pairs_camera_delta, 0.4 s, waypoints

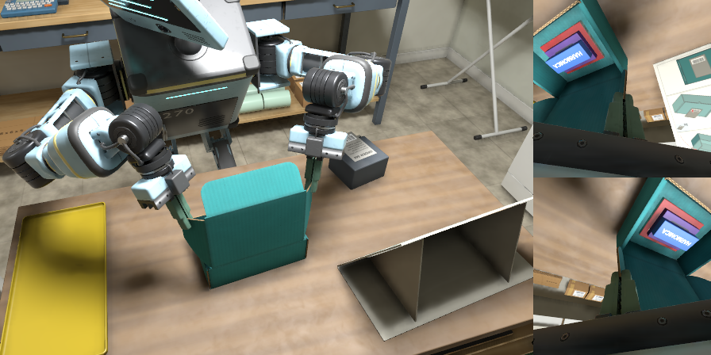R -158 86 822, 33 82 47, 49 -57 66, 2. L 95 17 895, -10 93 34, 95 19 -24, 2. Base. Camera 815, 1 -73 -68

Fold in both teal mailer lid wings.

R: position x=+20 y=-21 z=+30 rotation rx=-2.4 ry=+30.2 rz=+22.2 grip=-2 | L: position x=-38 y=-5 z=+14 rotation rx=-4.5 ry=-28.5 rz=-24.3 grip=-1 | base forward=+0 left=+0 turn_left=+0.0
